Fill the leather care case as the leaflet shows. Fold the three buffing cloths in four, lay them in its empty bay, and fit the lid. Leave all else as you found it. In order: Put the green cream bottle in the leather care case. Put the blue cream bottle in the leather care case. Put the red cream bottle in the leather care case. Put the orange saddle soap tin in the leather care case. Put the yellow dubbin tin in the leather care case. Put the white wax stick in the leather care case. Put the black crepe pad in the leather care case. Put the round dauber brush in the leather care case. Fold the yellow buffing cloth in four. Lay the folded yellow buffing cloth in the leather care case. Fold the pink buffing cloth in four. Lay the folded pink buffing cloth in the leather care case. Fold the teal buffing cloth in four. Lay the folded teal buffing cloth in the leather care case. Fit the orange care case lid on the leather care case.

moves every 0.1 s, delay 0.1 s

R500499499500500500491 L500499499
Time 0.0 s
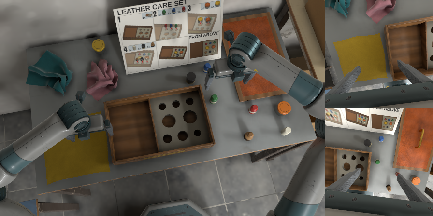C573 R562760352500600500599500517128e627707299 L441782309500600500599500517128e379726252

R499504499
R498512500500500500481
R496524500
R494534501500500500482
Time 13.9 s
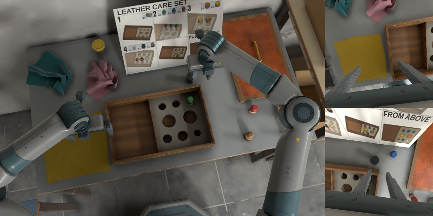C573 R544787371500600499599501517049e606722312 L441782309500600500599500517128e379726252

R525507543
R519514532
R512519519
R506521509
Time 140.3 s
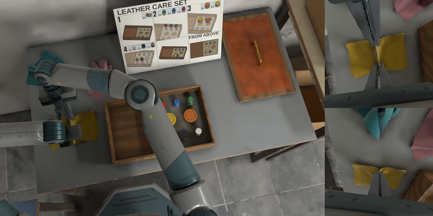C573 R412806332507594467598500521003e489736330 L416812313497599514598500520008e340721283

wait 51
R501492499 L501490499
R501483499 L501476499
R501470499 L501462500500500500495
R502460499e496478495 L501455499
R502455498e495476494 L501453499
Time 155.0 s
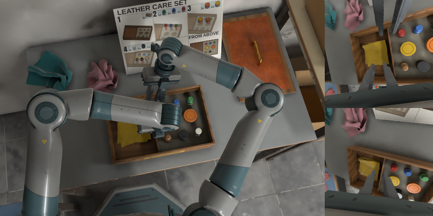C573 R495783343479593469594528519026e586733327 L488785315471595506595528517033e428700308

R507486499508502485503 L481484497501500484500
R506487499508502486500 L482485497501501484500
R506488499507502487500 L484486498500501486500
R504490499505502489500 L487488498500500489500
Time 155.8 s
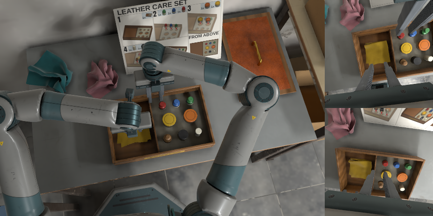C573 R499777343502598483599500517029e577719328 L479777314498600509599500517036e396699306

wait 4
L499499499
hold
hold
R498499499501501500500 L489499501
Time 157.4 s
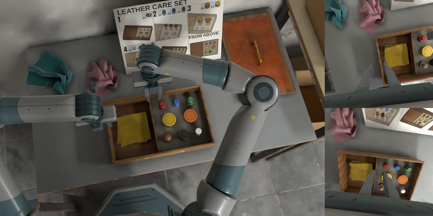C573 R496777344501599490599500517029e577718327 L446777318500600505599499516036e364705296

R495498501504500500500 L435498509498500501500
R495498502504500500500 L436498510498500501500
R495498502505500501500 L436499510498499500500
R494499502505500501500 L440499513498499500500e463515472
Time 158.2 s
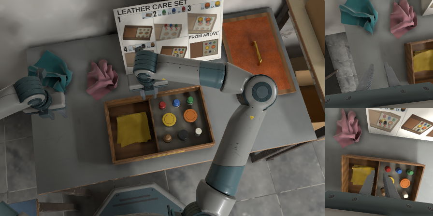C573 R491776346500600500599500516029e574716328 L408776329501600501598499517036e338716279

R480502503506504501500 L482503544499497501500
R477503503507505500500 L492503552500496501500e520504523
R474504503507505500500 L500504558501495501500e528502529
R473504502507506501500 L505505561501495501500e534503533
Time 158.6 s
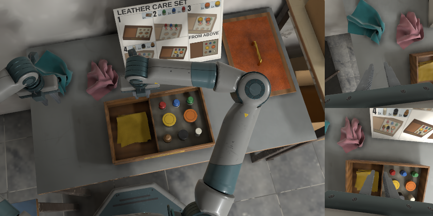C573 R484778347500600507599499511029e568715330 L403778345500600499598500521036e343717285

R472505502507506501500 L508505563501495500500e539505536
R471505502507506501500 L510505563501495500500
R469506503507505501500e469496507 L512506561502495500500
R466509505507505501500e466497507 L516508556502496501500
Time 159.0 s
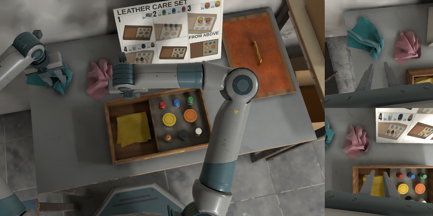C573 R475779348500599514600499505029e561714331 L404779364501600498596500526036e353719294

R463512507506505501500 L520510551502496501500
R459516509 L526513545
R456519510 L531516539502499500503
R452523512 L536520532
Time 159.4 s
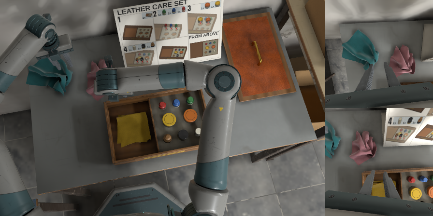C573 R461785351501598520600500499029e545714335 L411784382500600499595500530039e372723308

R449525514 L540521527
R451525514 L540521522
R455523513 L537519518e545513517
R463519510 L531515513
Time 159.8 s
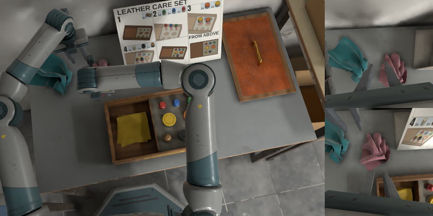C573 R446793355501598520600499499029e532719337 L422791390500600499595500530039e383727313

R472514508 L523510510
R483508504 L514506505
hold
hold
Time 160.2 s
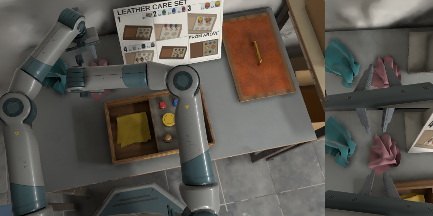C573 R436797357500598520600500499029e521723337 L430795394500600500595500530039e393730316

hold
L501499499
hold
hold
hold
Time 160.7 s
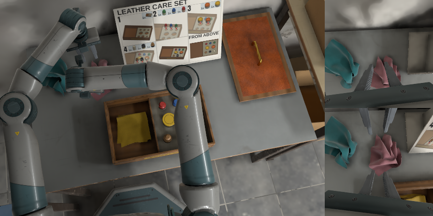C573 R436798357500598521600500500029e521723337 L430795394500600500595500530039e393730316

R501499499
R502499499 L501499498
hold
hold
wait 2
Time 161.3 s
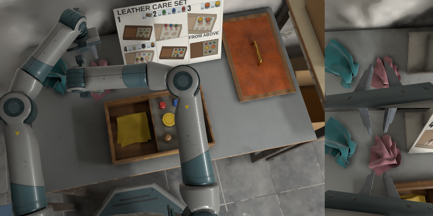C573 R437798357500598521600500500029e521723337 L430795394500600500595500530039e393730316

R500504500 L500504499
R501509500499499500497 L500511499500500500492
R501517501497498500500 L499521499
R501521501495498500500 L498527500500500500496
R501523501495498500500 L498529500
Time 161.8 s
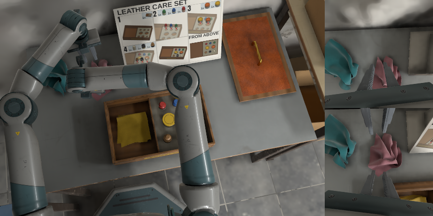C573 R437801358500598519600500501026e521727338 L430799394500600500595500530027e393734317

R500522501496498500500 L498527500
R500517500 L499522499
R500513500 L499517499
R501510499e499506501 L500512499
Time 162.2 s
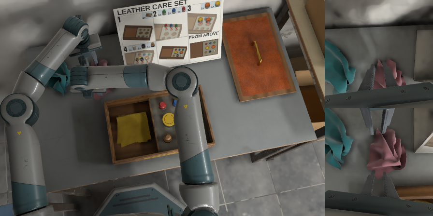C573 R437808358500599514600500503026e521732339 L429808395500600500595500530027e392739317

R501509499e498505501 L500509499
R501507499e499505501 L500507499
R500506499e498506501 L500506498
Re499503500 L500504499
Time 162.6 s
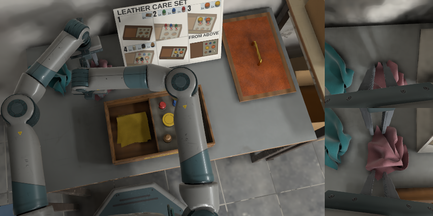C573 R437812358500599514600500503026e521733339 L429812395500600500595500530027e392740317

hold
hold
hold
hold
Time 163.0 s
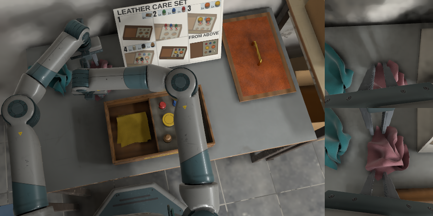C573 R437812358500599514600500503026e521732339 L429812395501600500595499530027e392740318

R500501499500500500494 L500502499500500501493
hold
hold
hold
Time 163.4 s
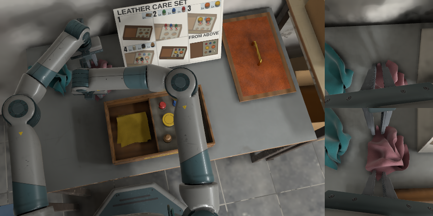C573 R437812358500599514600500503020e521732339 L429812395500600500595500530020e392740318

R501501499500500500495 L500502499500500500496
hold
hold
hold
R501501500500500500492 L500502499500500501492
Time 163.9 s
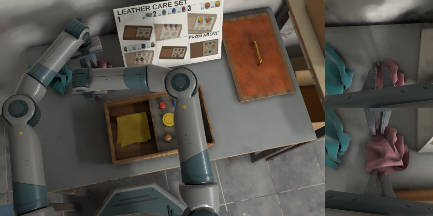C573 R437812358499599514600500503015e521732339 L429812395500600500595500530016e392740318

R501501500500500500492 L500502499500500501492
R501501500500500500495
hold
hold
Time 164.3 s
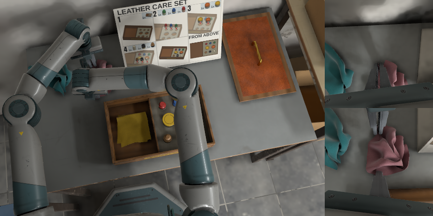C573 R437812358499599514600500503000e521732339 L429812395500600500595500530007e393740318

L500502498
hold
hold
hold
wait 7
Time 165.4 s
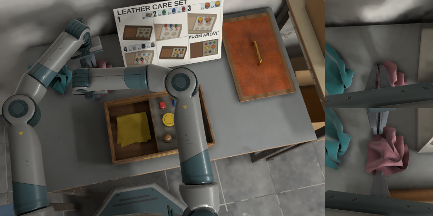C573 R437812358499599514600500503000e521732339 L429812395500600500595500530007e392740318

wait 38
R500495499 L500495499
R500488498 L499488499e505492500
R499476497 L499476499500500500495
R499467496 L499467498
R499464496 L499464497
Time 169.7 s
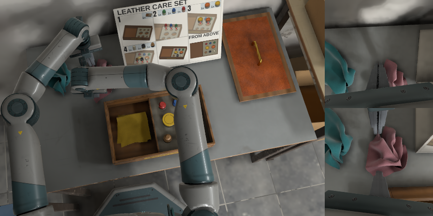C573 R437806358499599514600500503000e521729338 L429806395500600500595500530002e392736317

R499467497 L498467497
R499473498 L499473499
R499480498 L499479499
R500487498
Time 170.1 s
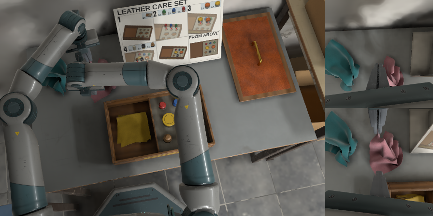C573 R436796357499599514600500503000e521724337 L428797394500600500595500530002e393731317

L500493498
hold
hold
hold
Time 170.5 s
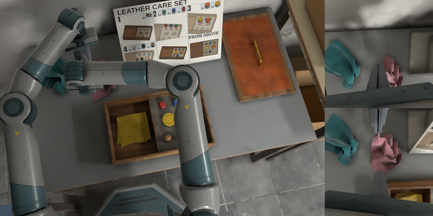C573 R436795357500599514600500503000e521723337 L428795394500600500595500530002e393731316

hold
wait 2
R501500499500500500510 L500499499500499500500
R500501500499502500507 L500499499500496500500
R500502500498504500500 L501499499500492500500
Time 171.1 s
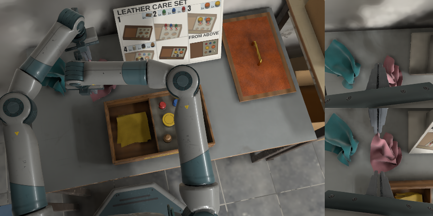C573 R436795357500599514600500503004e521723337 L428795394500600500595500531002e393731317

R500503500497507500506 L501499499500487500500
R500504500497509501513 L501499498500482500500
R500505500497510501500 L500499498500480500500
R500505500496511501520 L500499498501478500500e503499502
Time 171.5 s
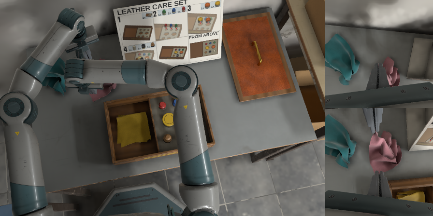C573 R436797358500599510600500493009e520725337 L428795394500600500588500548002e393731317

R499505500496511501500 L500499499501478500500
R499505500496511501506 L500499499500478500500
R499506500496511501500 L500499499500478500500
R499506500496511501505 L501499499500478500500
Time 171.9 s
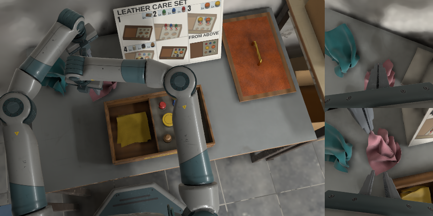C573 R436799358500600505598501480030e519727337 L428795395500600500573500569002e393730316

R500505501496510501500 L501499498500480500500
R500504500497509500503 L501499498500482500500
R500503500497507500500 L500499498500485500500
R499502499498505500500 L500499499500488500500
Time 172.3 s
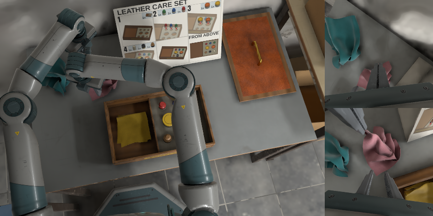C573 R435801358500600501595500470038e518729338 L428795394500600500556500583002e393730316

hold
hold
hold
hold
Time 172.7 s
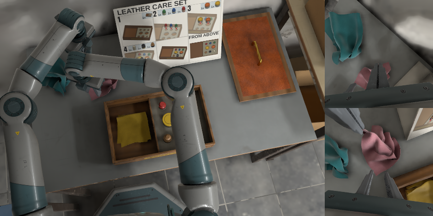C573 R435801358500600500595500467038e517729338 L428795395500600500551500586002e393730317

R499510501 L500499498
R498520503
R498526503
R499524502
R499518500
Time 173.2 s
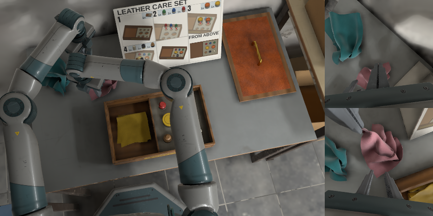C573 R434806359500600500595500467038e517732338 L428795394500600500551500586002e393730316

R500513499
R500509499
R500506499
hold
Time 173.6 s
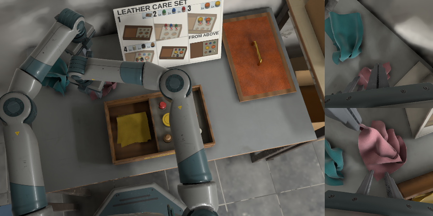C573 R434812359500600500595500467038e516736339 L428795394500600500551500586002e393730316

R500502499
hold
hold
R500502499500500500492
hold
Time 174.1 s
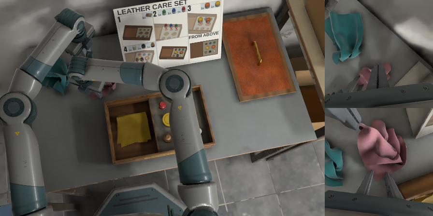C573 R434812359500600500595500467034e516736339 L428795394500600500551500586002e393730316

hold
hold
R501502499500500500495
hold
hold
